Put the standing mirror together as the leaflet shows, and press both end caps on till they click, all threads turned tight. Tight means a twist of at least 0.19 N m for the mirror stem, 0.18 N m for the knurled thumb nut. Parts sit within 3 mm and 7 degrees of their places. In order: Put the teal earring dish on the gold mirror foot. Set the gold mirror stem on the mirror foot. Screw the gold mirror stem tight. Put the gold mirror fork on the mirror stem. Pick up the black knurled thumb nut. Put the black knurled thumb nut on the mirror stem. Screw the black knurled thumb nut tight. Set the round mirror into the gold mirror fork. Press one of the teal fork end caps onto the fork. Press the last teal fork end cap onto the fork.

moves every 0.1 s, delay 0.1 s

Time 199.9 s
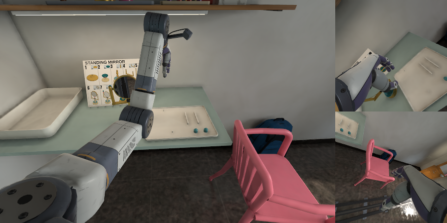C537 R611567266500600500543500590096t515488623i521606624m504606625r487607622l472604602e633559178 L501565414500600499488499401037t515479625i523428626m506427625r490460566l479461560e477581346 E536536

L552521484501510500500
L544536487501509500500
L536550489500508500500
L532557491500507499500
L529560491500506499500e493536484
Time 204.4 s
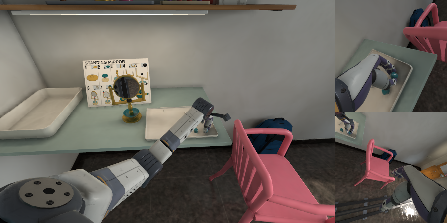C537 R611567266500600500543500590096t515488623i521606624m504606625r487607622l472604602e633559178 L552638399500600500454500411015t514470624i525441626m506439625r490460564l479461558e482614325 E536536

Li498509497r500500497l501500497
Lr500500497
Lr500500497l500500498
Lr500500497l500500498
hold
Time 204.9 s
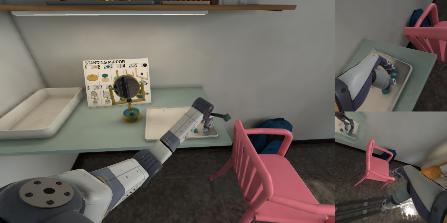C537 R611567266500600500543500590096t515488623i521606624m504606625r487607622l472604602e633559178 L552638399500600500454500411014t514470624i525441626m507440625r491460560l479461554e482614325 E536536

hold
Lr499499498l500499499
L501501500
hold
Lm499505498r500498499l500499499
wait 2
L500493500
L499485500
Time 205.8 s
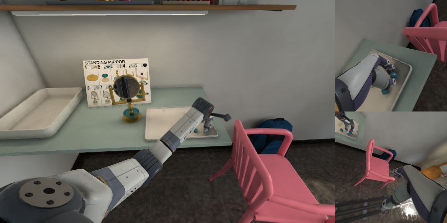C537 R611567266500600500543500590096t515488623i521606624m504606625r487607622l472604602e633559178 L552638399500600500454500411014t514470624i525441626m506440625r490458556l478459551e482614325 E536536

L495476502500499499500
L491471504500498500500
L483461508500497500500
L477452510500496500500t504486496i498509497r500499499l500499500
L473446512500495500500
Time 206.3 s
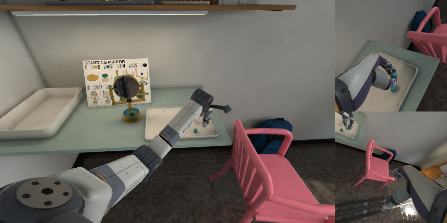C537 R611567266500600500543500590096t515488623i521606624m504606625r487607622l472604602e633559178 L549628400500600500456500410014t514470624i525441626m506440625r490458556l478459551e481611329 E536536

L472444512500495500500t504485496i497510497
L472444512500495500500t503484495m500505498
L472444512500495500500i497511496
L471446513500494500500t503483495
L469450514499494501500
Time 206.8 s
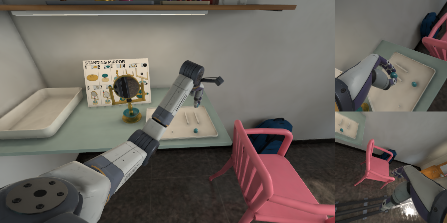C537 R611567266500600500543500590096t515488623i521606624m504606625r487607622l472604602e633559178 L535598407501600500464501407014t515469624i524441627m506440625r490457556l478458551e479600337 E536536

L463462516499493501500
L456475519500492500500
L448488523500491500500
L444496525500490500500
L443500525500489500500
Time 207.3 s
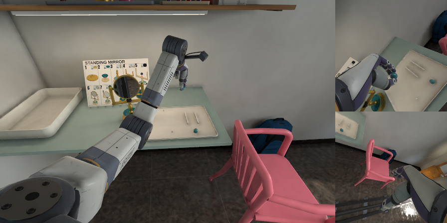C537 R611567266500600500543500590096t515488623i521606624m504606625r487607622l472604602e633559178 L515581415501600500477500403014t515469624i524441626m506440625r490457556l478458551e472590344 E536536

L442501525500489500500
L442500525500489501500
L442500526500489501500
L443500525501490500500
L446500523501490500500
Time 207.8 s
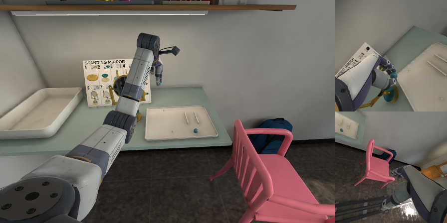C537 R611567266500600500543500590096t515488623i521606624m504606625r487607622l472604602e633559178 L485581427500600499495499400014t515469624i524441626m506440625r490457556l478458551e459586346 E536536

L455500519501492500500t502482495i498513496m500506498
L468500514500494500500t502481494i498513495
L484500508
Lm500507497
hold
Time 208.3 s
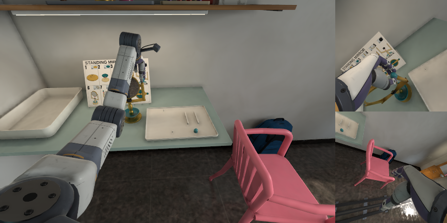C537 R611567266500600500543500590096t515488623i521606624m504606625r487607622l472604602e633559178 L466582436501600499507499400014t514469624i525441626m506440625r490457556l478458551e452582347 E536536

Lt504484495i497511496m500506497
Lt504486496i498510497m500505498
L499502500
L499506500m499504498
L499509500
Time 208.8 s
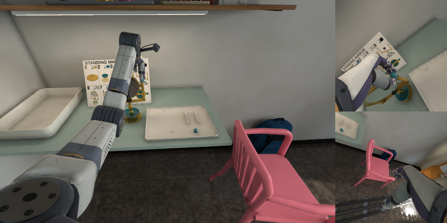C537 R611567266500600500543500590096t515488623i521606624m504606625r487607622l472604602e633559178 L466582436501600500507500400014t515469625i525441626m507440625r490457556l478458551e452582347 E536536

L500509500
L500508500
L500506500
L500507500t503485496i497511496
L500506501
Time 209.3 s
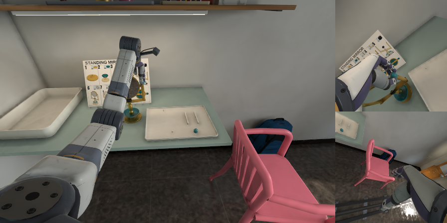C536 R611567266500600500543500590096t515488623i521606624m504606625r487607622l472604602e633559178 L466585436501600500507500400014t515469624i525441626m506440625r490457556l478458551e451585347 E536536

L500508501t503484495m500505498
L500510501t504482494i497512495
L500510501t504481494m500506498
hold
hold
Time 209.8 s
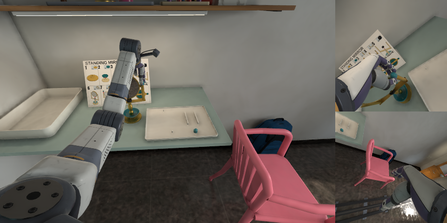C536 R611567266500600500543500590096t515488623i521606624m504606625r487607622l472604602e633559179 L465586436501600501507501400013t515469624i525442626m506440624r490457556l478458551e450586347 E536536

L500505501
L500501501
L500498501
L500497501
hold
hold
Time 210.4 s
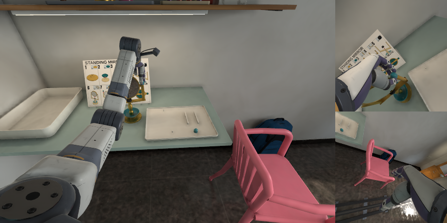C537 R611567266500600500543500590096t515488623i521606624m504606625r487607622l472604602e633559178 L466586436501600500507500400014t515470624i525442626m506441625r490457556l478458551e451585346 E536536

hold
Lt502490498i498506498m500503499
Lt499500500i500501500m500501500
Lt500502500i500498500m500498500
Lt500503500i500496500m500496500
Lt501509500i501486500m500489500r500501502l500501501
Lt501509499i499487499m500489500r500504503l501502505
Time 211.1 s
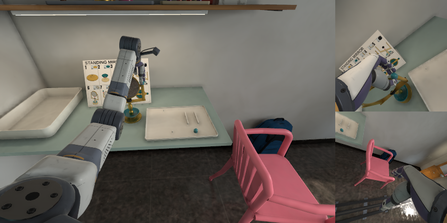C537 R611567266500600500543500590096t515488623i521606624m504606625r487607622l472604602e633559178 L466585436501600500507500400021t514473625i525438626m506437625r490457556l478458551e451584346 E536536

Lt500504499i499492499r500501505l500501503
Lr500501503l501502503
L500500500t500499500r500499505l501502503
hold
Lr500499503
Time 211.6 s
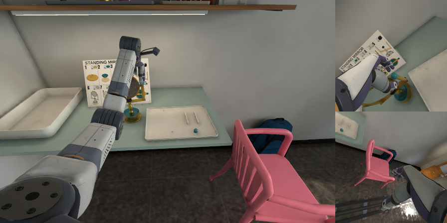C537 R611567266500600500543500590096t515488623i521606624m504606625r487607622l472604602e633559178 L466585436501600500507500400037t515479624i524427625m506428625r490459562l479462557e451584346 E536536

Lr500500502l500500501
L500496500l500500501
L500488500
L500480500r500501501l500499501
L500476500
L509478495500499500500l500499501
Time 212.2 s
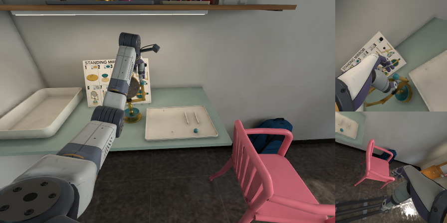C537 R611567266500600500543500590096t515488623i521606624m504606625r487607622l472604602e633559178 L466581436501600500507500400037t515479624i524427625m506428625r490459565l479462559e452581347 E536536

L525484487500497500500
L542491478500496501500
L553496473500495501500e523511497
L558499470500495500500
L560501468500495500500
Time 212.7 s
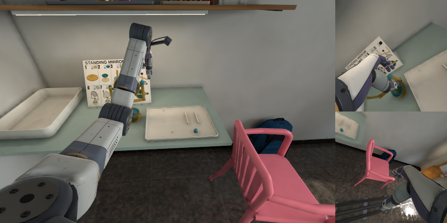C537 R611567266500600500543500590096t515488623i521606624m504606625r487607622l472604602e633559178 L480574429500600500512500401037t515479624i524427625m506428625r490460566l478461560e459581348 E536536

L560501468500495500500
L560501468499495500500
L556501471499495500500
L549503474499496500500
L543506478500496500500e540508485
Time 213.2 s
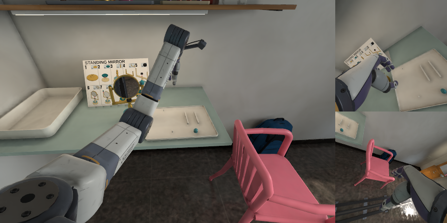C537 R611567266500600500543500590096t515488623i521606624m504606625r487607622l472604602e633559178 L509574413500600500521500402037t515479624i524427625m506428625r490460566l478461560e476584345 E536536

L536520481500497500500e538518480
L532537483500497500500e526528478
L525553487
L519561490500498501500
L516565492
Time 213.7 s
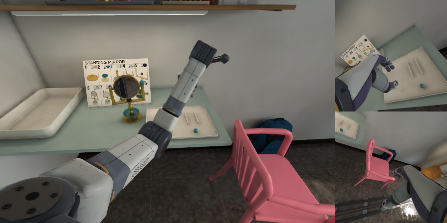C536 R611567266500600500543500590096t515488623i521606624m504606625r487607622l472604602e633559179 L527587404500600501527501404037t515479624i524427625m506428625r490460566l478461560e490594337 E536536

L516564491500499500500
L517564491500499500500
L516561491500498500500
L513552493
L510538495
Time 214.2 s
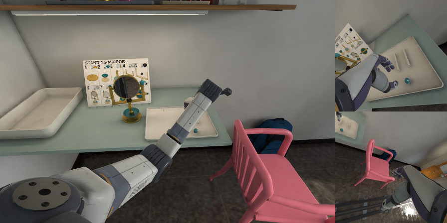C537 R611567266500600500543500590096t515488623i521606624m504606625r487607622l472604602e633559178 L535616400499600501529501404037t515479624i524427625m506428625r490460566l478461560e490611325 E536536

L505521497
hold
hold
hold
hold
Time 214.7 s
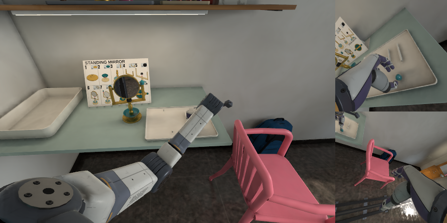C537 R611567266500600500543500590096t515488623i521606624m504606625r487607622l472604602e633559178 L538629398499600501530501405037t515479624i524427625m506428625r490460566l478461560e490614322 E536536

L500501500500497500500
L500502500500494500500
L501502500500492499500
L501502500500492499500
L500502500499492500500
L500502500499492500500
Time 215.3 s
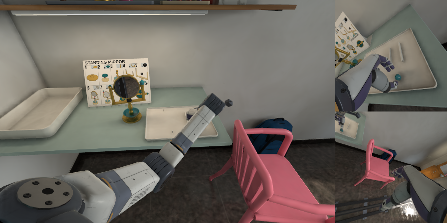C537 R611567266500600500543500590096t515488623i521606624m504606625r487607622l472604602e633559178 L538630398500600501538500408037t515479624i524427625m506428625r490460566l478461560e492614321 E536536

L500503500500493500500
L501506499500494500500
L500511500500496500500
L500515500
L500516500
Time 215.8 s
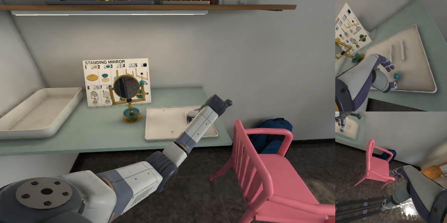C537 R611567266500600500543500590096t515488623i521606624m504606625r487607622l472604602e633559178 L538632398500600500549500413037t515479624i524427625m506428625r490460566l478461560e494612321 E536536

L500513500
L500508500
hold
hold
hold
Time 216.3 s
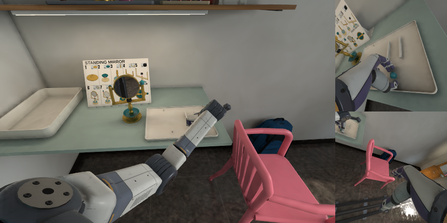C537 R611567266500600500543500590096t515488623i521606624m504606625r487607622l472604602e633559178 L538638398500600500549500413037t515479624i524427625m506428625r490460566l478461560e494614320 E536536

Lt500495500i500504500m500504500
hold
Li500504500m500504500
Lt500496500i500504500m500504500
Li500504500m501504500
Lt500496500i500504500m501504500
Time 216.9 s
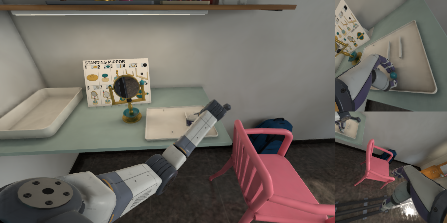C537 R611567266500600500543500590096t515488623i521606624m504606625r487607622l472604602e633559178 L538638398500600500549500413025t515473624i524433625m506433625r490460566l478461560e494614320 E536536

Lt500496500i500504500m500504500
Lt500496500i500504500m500505500
Lt500496500i500504500m500505500
Lt500501500i500504500m500499500
Lt500498499i499500500m500501499
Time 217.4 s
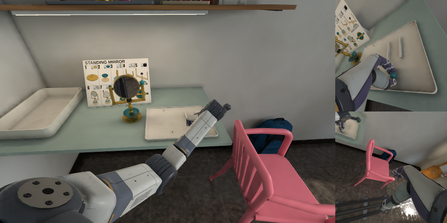C537 R611567266500600500543500590096t515488623i521606624m504606625r487607622l472604602e633559178 L538638398500600500549500413017t515470625i524439625m507438626r490460566l478461560e494614320 E536536

Lt500491498i499502499m499504498r500500499l500500499
Lt501485496i499505498m499507497r500500497l501500497
hold
Lr500500497l501499497
Li499506498r500500497
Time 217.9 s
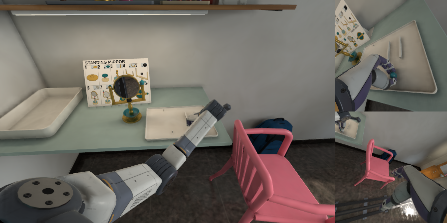C537 R611567266500600500543500590096t515488623i521606624m504606625r487607622l472604602e633559178 L538638398500600500549500413015t515468624i524439625m506438625r491460563l479461557e494614320 E536536

Lm500507497l500500498
Lm500507498r500500497l500500498
Lt501487496l500500498
L500498500t501486496i499506498r499500497l500499498
L500491500m500508497r499499498l500499498
L499483500i499507498
